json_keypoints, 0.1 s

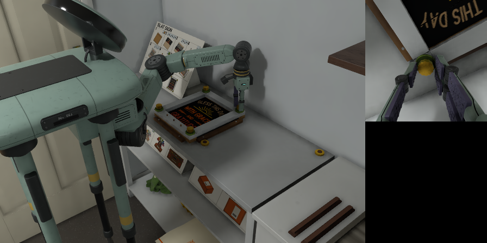R 744 -33 66, 0 0 -100, 50 86 0, 32. Base. Camera -187 -972 848, 46 70 -55, 81 -58 -5
{"arm": {"points": [744.1, -32.6, 185.7, 731.3, -55.3, 65.6, 757.5, -10.1, 65.7]}, "base": [0.0, 0.0, 0.000]}

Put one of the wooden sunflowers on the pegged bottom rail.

{"arm": {"points": [742.6, -34.9, 195.7, 727.8, -61.1, 75.6, 758.0, -9.0, 75.7]}}
